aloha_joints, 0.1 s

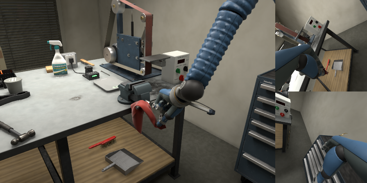R joints 128 1 55 102 82 55 -76, 643 102 1081, 0 0 -100, 100 0 0, 154, tips 26 -17 196, 37 167 199, 7 168 200, -22 168 194. L joints 121 26 -47 116 -34 59 2, 454 809 897, 9 43 -90, -99 -8 -14, 0, tips 26 -63 199, 31 -87 201, 11 -72 101, -19 -69 90. Torso joints 328. Camera -400 798 1421, 91 13 -40, 14 -99 0
[2.107, 0.451, -0.826, 2.029, -0.599, 1.022, 0.034, 0.00, 0.026, -0.063, 0.199, 0.031, -0.087, 0.201, 0.011, -0.072, 0.101, -0.019, -0.069, 0.090, 2.233, 0.011, 0.956, 1.784, 1.436, 0.967, -1.329, 1.00, 0.026, -0.017, 0.196, 0.037, 0.167, 0.199, 0.007, 0.168, 0.200, -0.022, 0.168, 0.194, 0.328]

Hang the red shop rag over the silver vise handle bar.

[2.107, 0.451, -0.826, 2.029, -0.599, 1.022, 0.034, 0.00, 0.026, -0.056, 0.200, 0.031, -0.089, 0.202, 0.011, -0.071, 0.102, -0.019, -0.069, 0.089, 2.234, 0.011, 0.956, 1.785, 1.436, 0.967, -1.328, 1.00, 0.026, -0.017, 0.196, 0.037, 0.167, 0.199, 0.007, 0.168, 0.200, -0.022, 0.168, 0.194, 0.328]
